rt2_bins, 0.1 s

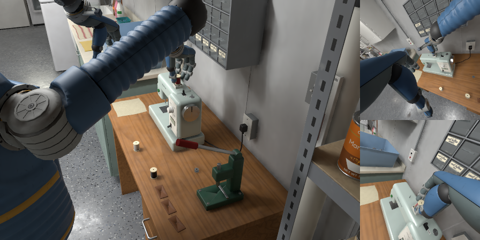R 922 -198 337, 15 12 -98, 99 -10 14, 20, tips 26 51 198, 37 96 200, 7 97 200, -22 91 193. L 599 -50 511, 0 0 -100, -100 0 0, 154, tips 26 17 196, 37 -167 198, 7 -168 200, -22 -169 194. Camera -378 -771 991, 77 33 -54, 39 -92 0

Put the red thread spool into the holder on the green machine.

0 129 127 127 128 128 128 246 128 128 128 128 128 128 128 128 128 128 128 128 128 128 128 128 128 128 0 128 128 128 128 128 128 128 128 128 128 128 128
